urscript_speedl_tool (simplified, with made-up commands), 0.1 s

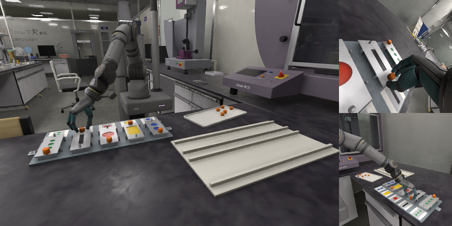R -326 273 590, -6 100 -5, -74 -7 -66, 24, tips 13 21 104, 18 59 106, 3 58 105. Base. Camera 1112, 0 35 94, 100 1 0

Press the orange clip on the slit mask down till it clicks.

speedl(in_tool([0.012, -0.022, -0.060, 0.00, 0.00, 0.00]), a=5)
rq_move(178)
set_thumb([0.000, 0.000, 0.000])
set_index([0.000, 0.000, 0.000])
set_middle([0.000, 0.000, 0.000])
set_base([0.000, 0.000, 0.00])
